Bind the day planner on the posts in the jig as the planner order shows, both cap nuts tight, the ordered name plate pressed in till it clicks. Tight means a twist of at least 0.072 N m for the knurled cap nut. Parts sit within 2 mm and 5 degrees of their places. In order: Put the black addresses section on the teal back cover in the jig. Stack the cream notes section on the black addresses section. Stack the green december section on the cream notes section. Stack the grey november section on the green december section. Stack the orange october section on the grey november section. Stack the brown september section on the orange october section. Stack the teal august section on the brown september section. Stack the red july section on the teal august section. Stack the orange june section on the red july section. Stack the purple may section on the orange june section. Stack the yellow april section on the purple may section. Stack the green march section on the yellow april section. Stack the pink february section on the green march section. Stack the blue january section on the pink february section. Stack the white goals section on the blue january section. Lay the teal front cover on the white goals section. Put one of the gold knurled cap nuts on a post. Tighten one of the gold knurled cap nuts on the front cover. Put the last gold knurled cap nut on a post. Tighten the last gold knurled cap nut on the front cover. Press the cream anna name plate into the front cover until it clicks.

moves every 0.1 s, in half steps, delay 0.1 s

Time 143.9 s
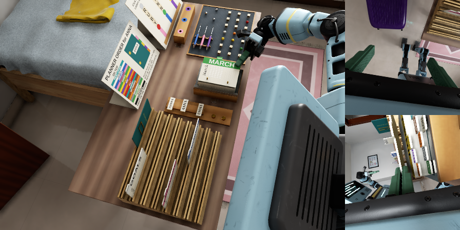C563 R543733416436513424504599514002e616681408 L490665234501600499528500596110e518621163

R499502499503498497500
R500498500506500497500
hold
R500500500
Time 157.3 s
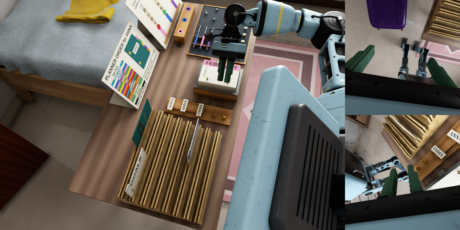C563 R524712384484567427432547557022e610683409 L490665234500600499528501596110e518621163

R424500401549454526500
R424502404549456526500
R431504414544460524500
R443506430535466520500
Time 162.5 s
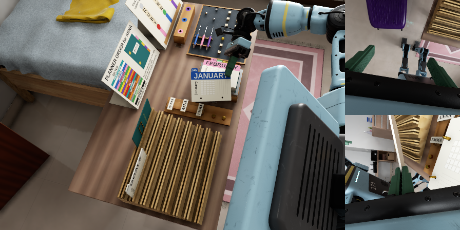C563 R532718398459533415477587544002e616675408 L490665234501600499528500596110e518621163

R552512582453542476500
R540520566461534482500
R528526548474524486500
R513524523486512494500
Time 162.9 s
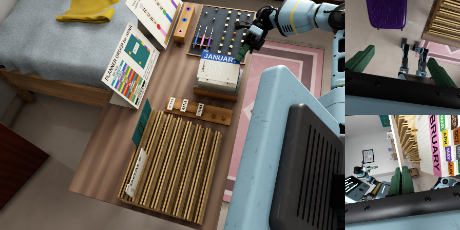C563 R541721414439516422501598519002e618672407 L490665234500600499528500596110e518621163

R504520507496504498500
hold
hold
R500500500
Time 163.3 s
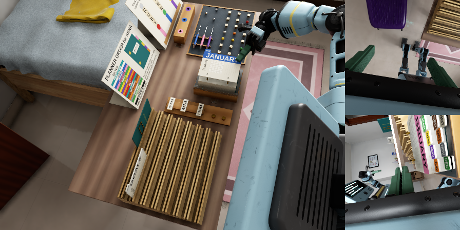C563 R543724416436514424504599515002e618675407 L490665234501600499528500596110e518621163

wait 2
R499506499
R500510497
R501516499
R501520499
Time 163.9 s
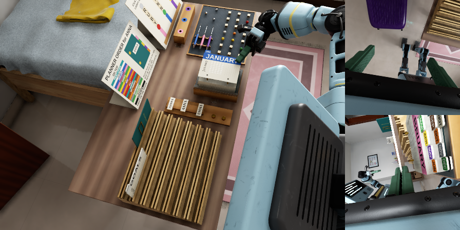C563 R543726416437514424504599515002e617675408 L490665234501600499528500596110e518621163

R500520497
R499518499
R500516500
R500514500
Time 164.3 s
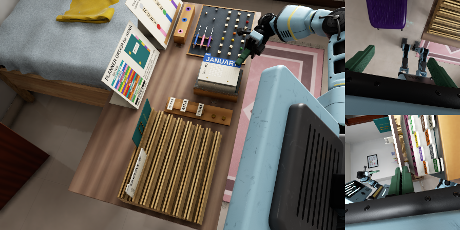C563 R543730415437514424504599515002e617678408 L490665234501600499528500596110e518621163

R500510500
R500508500
hold
hold
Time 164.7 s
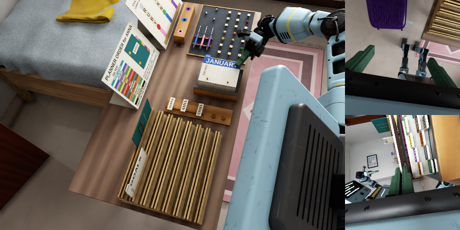C563 R543732415437514424504599515002e616680408 L490665234501600499528500596110e518621163

hold
R500498500501500499511
R500496500504500499500
R499496499
hold
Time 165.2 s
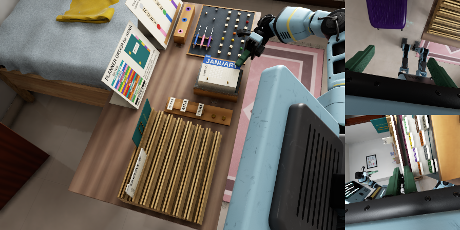C563 R543732415437516424505599516013e616679408 L490665234501600499528500596110e518621163

hold
hold
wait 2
R508500509
R515500519
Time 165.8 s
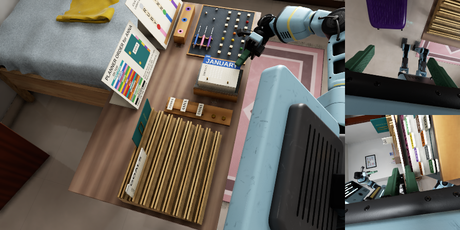C563 R543731415437516424504598517013e616679408 L490665234501600499528500596110e518621163

R527498532
R534492539503498500500
R530472532508494503500
R515450516515486508509
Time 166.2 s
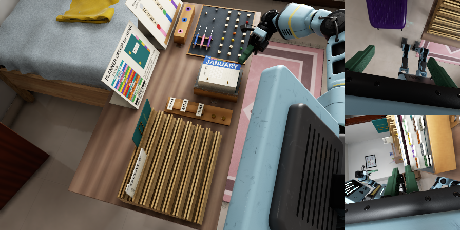C563 R548731421437516424504598518013e616680408 L490665234501600499528500596110e518621163

R489430485522478512500
R463426458528474515500
R441436434532470517500e511474495
R428452420532470517500
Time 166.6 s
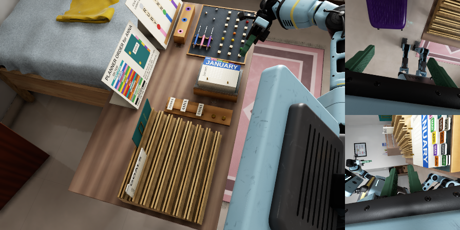C563 R546718419447524419493594532022e617674408 L490665234500600499528500596110e518621163

R421460412531470518500
R420464411531470518500
R418464412532470517500
R418464412532470517500
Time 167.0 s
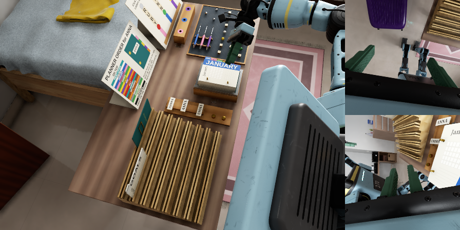C563 R530709401462537416472582549022e616676408 L490665234500600499528501596110e518621163

R417466411531470518500
R415470412531470518500
R415478412532470517500
R414486411532470517500
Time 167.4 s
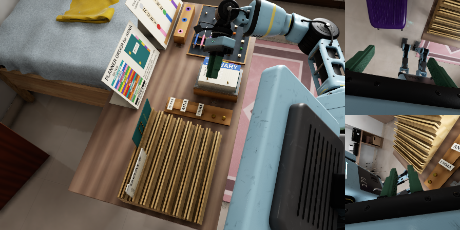C563 R513702382475553419450564558022e599691409 L490665234500600499528501596110e518621163

R412494409532470517500
R412500409532470517500
R412502409532470517500e377494462
R411502411531470518500
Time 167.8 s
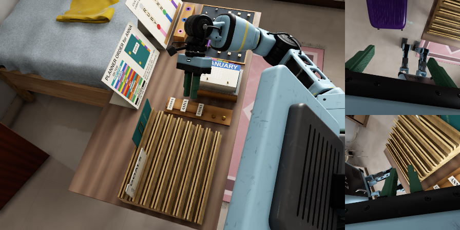C563 R494700363485569429430543557022e570697404 L490665234500600499528501596110e518621163

R412500412531470518500
R411500414532470517500
R411500414532472517500
R412502415531472518500
